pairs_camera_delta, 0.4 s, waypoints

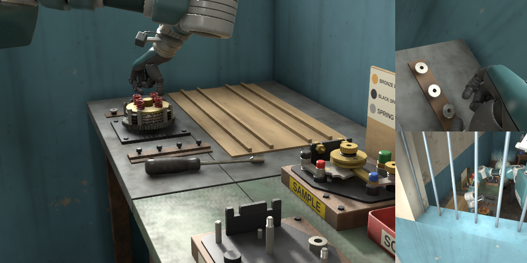R -128 -88 1428, 3 95 32, -74 -20 65, 17, tips 17 24 107, 17 70 108, 6 43 75, -10 40 66, -21 39 60. Base. Camera 411, -3 -94 -33

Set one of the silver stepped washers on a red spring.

position x=-3 y=+27 z=+5 rotation rx=+0.3 ry=+0.0 rz=-0.3 grip=+1 thumb thumb_x=+0 thumb_y=+0 thumb_z=+0 index index_x=+0 index_y=+0 index_z=+0 middle middle_x=+0 middle_y=+0 middle_z=+0 ring ring_x=+0 ring_y=+0 ring_z=+0 little little_x=+0 little_y=+0 little_z=+0 | base forward=+0 left=+0 turn_left=+0.0
